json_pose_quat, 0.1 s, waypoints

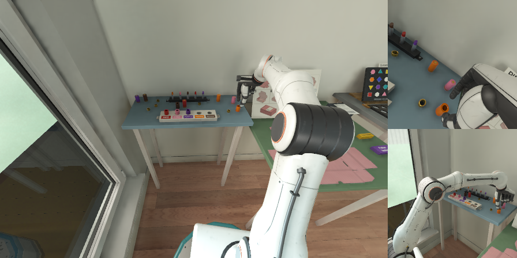R 792 -15 69, 4 1 -100, 98 17 4, 22, tips 21 36 176, 21 97 178, 9 61 105, -14 57 93, -31 56 84. Base. Camera 25 167 515, 73 10 -67, 13 -99 0
{"arm": {"position": [0.792, -0.015, 0.069], "rotation": [0.012, 0.644, 0.764, 0.018], "gripper": 0.022, "thumb": [0.021, 0.036, 0.176], "index": [0.021, 0.097, 0.178], "middle": [0.009, 0.061, 0.105], "ring": [-0.014, 0.057, 0.093], "little": [-0.031, 0.056, 0.084]}, "base": [0.000, 0.000, 0.000]}

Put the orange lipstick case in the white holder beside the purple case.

{"arm": {"position": [0.791, -0.015, 0.045], "gripper": 0.018, "thumb": [0.021, 0.039, 0.176], "index": [0.021, 0.093, 0.178], "middle": [0.009, 0.062, 0.106], "little": [-0.030, 0.056, 0.085]}}
